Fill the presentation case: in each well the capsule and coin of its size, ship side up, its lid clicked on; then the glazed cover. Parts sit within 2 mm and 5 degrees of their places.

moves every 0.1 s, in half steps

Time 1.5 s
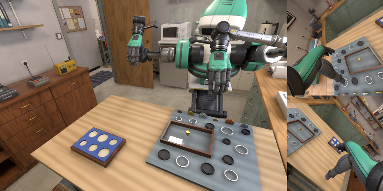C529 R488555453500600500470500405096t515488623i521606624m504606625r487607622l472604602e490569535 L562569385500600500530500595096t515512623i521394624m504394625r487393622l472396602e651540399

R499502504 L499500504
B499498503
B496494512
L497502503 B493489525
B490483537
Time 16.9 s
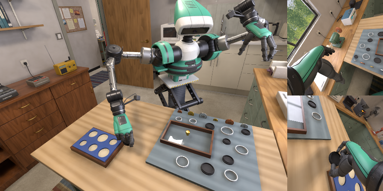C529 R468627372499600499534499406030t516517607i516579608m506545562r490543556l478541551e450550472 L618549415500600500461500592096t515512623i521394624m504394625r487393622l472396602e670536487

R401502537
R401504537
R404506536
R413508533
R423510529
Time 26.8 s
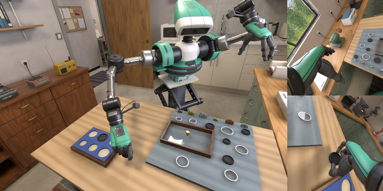C529 R471627355500600500535500406027t517518607i516577608m506545562r490543555l478542551e453560458 L618549415500600500461500592096t515512623i521394624m504394625r487393622l472396602e670536487

R393506523
R399506522502500501500
R411508519
R431510515
R450510512
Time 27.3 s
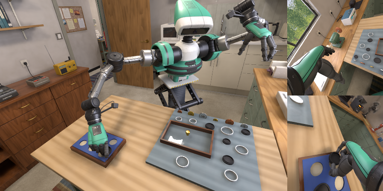C529 R445629361500600500535500406027t517518607i516577608m506545562r490543555l478542551e452558461 L618549415500600500461500592096t515512623i521394624m504394625r487393622l472396602e670536487

R475508507
hold
R500504500
R500502500
hold
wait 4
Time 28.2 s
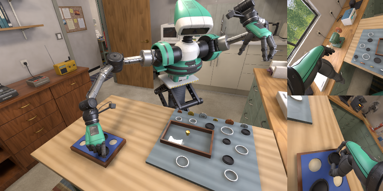C529 R443629361500600500535500406027t517518607i516577608m506545562r490543555l478542551e452559461 L618549415500600500461500592096t515512623i521394624m504394625r487393622l472396602e670536487

R496510501501502488500
R494518500505502476500
R496518499503500482500
R500516500
hold
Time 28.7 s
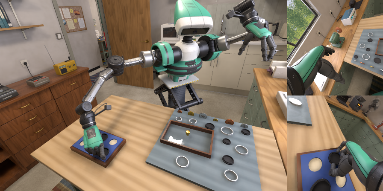C529 R443632361511599502534498406027t517518607i517577608m506545562r490543555l478542551e453563458 L618549415500600500461500592096t515512623i521394624m504394625r487393622l472396602e670536487

hold
hold
hold
Rt499503499i500496499
R500498500t500500501i500499500
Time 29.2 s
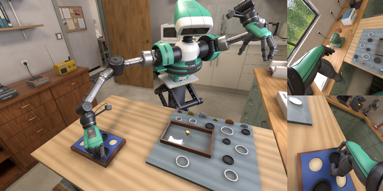C529 R443632361511599502534498406027t517518607i516577608m506545562r490543555l478542551e453563458 L618549415500600500461500592096t515512623i521394624m504394625r487393622l472396602e670536487

R500476500t500499500i500501500
R505454497t499498500i500502500
R537454496t500497501i500503502m500500501
R575468493t499495504i499504504m500499505r500499502l500499501
R601486490499500502500m500499506r500498506l501498505
